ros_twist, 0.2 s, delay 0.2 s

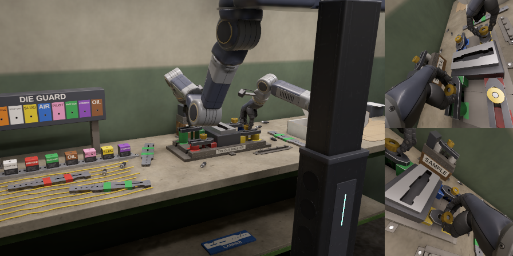R 455 -117 101, -1 0 -100, 99 -10 -1, 23, tips 15 28 124, 24 66 125, 6 66 125, -10 42 56, -22 42 51. L 559 108 121, 0 0 -100, -52 85 0, 22, tips 16 -28 124, 24 -63 125, 6 -66 125, -10 -42 56, -22 -41 51. Base. Camera -778 804 518, 85 -45 -27, -46 -89 1

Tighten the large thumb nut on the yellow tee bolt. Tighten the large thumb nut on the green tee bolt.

right_twist: {linear: {x: 0.004, y: 0.001, z: 0.000}, angular: {x: 0.01, y: -0.01, z: -1.81}}
right_gripper: {position: 0.008}
right_thumb: {thumb_x: 0.000, thumb_y: 0.000, thumb_z: 0.000}
right_index: {index_x: 0.000, index_y: 0.000, index_z: 0.000}
right_middle: {middle_x: 0.000, middle_y: 0.000, middle_z: 0.000}
right_ring: {ring_x: 0.000, ring_y: 0.000, ring_z: 0.000}
right_little: {little_x: 0.000, little_y: 0.000, little_z: 0.000}
left_twist: {linear: {x: 0.002, y: -0.001, z: -0.001}, angular: {x: 0.01, y: 0.00, z: -1.83}}
left_gripper: {position: 0.007}
left_thumb: {thumb_x: 0.000, thumb_y: 0.000, thumb_z: 0.000}
left_index: {index_x: 0.000, index_y: 0.000, index_z: 0.000}
left_middle: {middle_x: 0.000, middle_y: 0.000, middle_z: 0.000}
left_ring: {ring_x: 0.000, ring_y: 0.000, ring_z: 0.000}
left_little: {little_x: 0.000, little_y: 0.000, little_z: 0.000}
cmd_vel: {linear: {x: 0.000, y: 0.000}, angular: {z: 0.00}}
